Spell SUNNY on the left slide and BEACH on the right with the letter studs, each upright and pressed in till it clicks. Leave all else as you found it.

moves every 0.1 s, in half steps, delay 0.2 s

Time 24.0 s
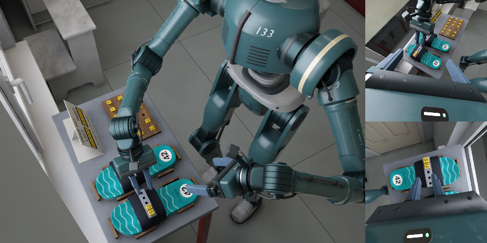C556 R473767375523587456411499454027e472735472 L513725363431562536562525575110e616728356

R467502605
R465502604
R466502602498500499500e490510597
R466502602e494506597
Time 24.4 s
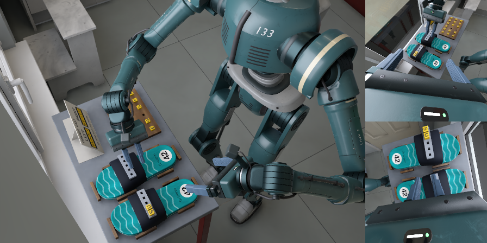C556 R466767397523586456412500453027e467739492 L513726363431562536562525575110e616728356

R465506604e496500598
R466512602499498497500e500494596
R468526599e508494593
R469542593
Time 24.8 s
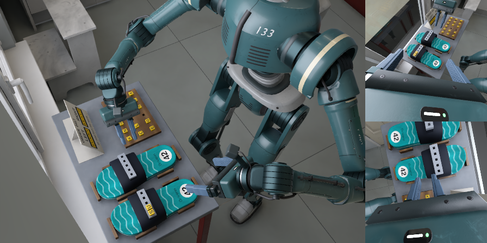C556 R459767416523586454412499453027e466740508 L513726363431562536562525575110e616728356

R474558577
R478568561
R487564541
R491550520500500500500
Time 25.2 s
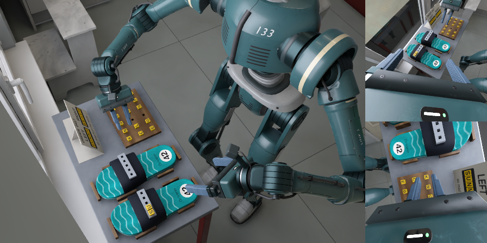C556 R453779435525585454412500453027e470739528 L513726363431562536562525575110e616728356

R497530505
R500514500
hold
hold
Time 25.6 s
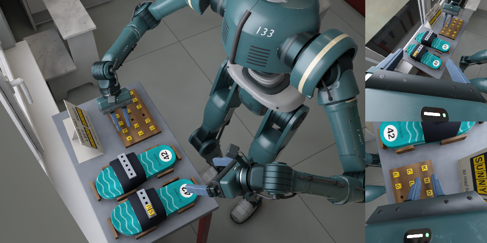C556 R452786438525585454412500453027e472739530 L513726363431562536562525575110e616728356

hold
R501510498
R503520499
R503524499
R503520499
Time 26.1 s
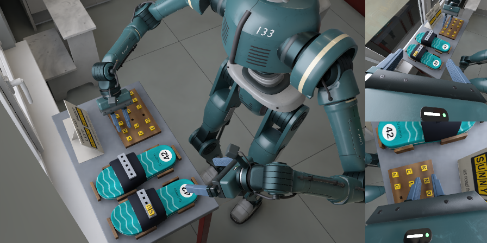C556 R452787437525585454412500453027e472740530 L513726363431562536562525575110e616728356

hold
R500504500
hold
R500500500500500500473
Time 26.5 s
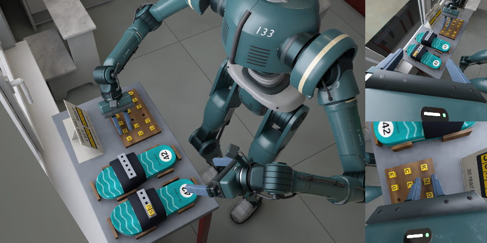C556 R452791437524585454412500453027e473741530 L513726363431562536562525575110e616728356

hold
hold
hold
hold
hold
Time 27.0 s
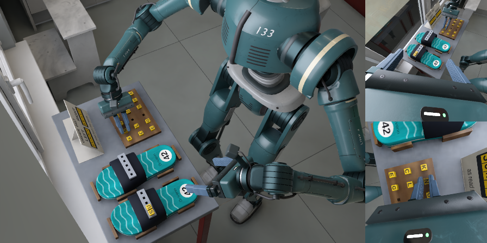C556 R452791437525585454412500453014e473741530 L513726363431562536562525575110e616728356

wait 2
R500482500
R501460498
R501432489
R506416476e480490482
R515416451e480496457
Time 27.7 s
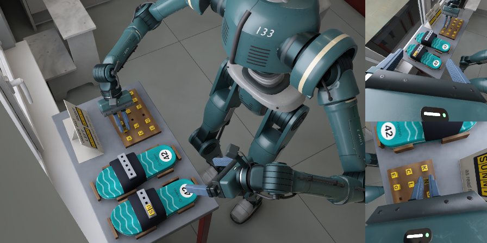C556 R452787437524585454412500453014e472740530 L513726363431562536562525575110e616728356

R524430428e479502434
R528454408e484508413
R531478398500502500500
R532492392
